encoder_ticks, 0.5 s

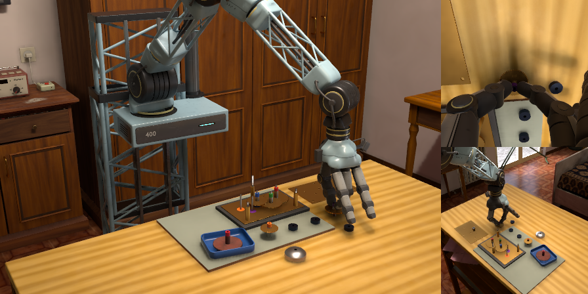R joints -8 42 16 91 -15 47 33, 761 238 46, 3 0 -100, 100 -6 3, 5, tips 0 -15 175, 30 111 169, 0 13 178, -30 110 169. Torso joints 469. Camera 1799 -636 699, -83 43 -35, 46 89 -1
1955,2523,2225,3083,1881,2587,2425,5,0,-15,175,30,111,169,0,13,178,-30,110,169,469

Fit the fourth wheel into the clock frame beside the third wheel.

1993,2445,2237,3113,1905,2633,2386,0,0,-6,172,30,107,170,0,-1,172,-30,108,171,469
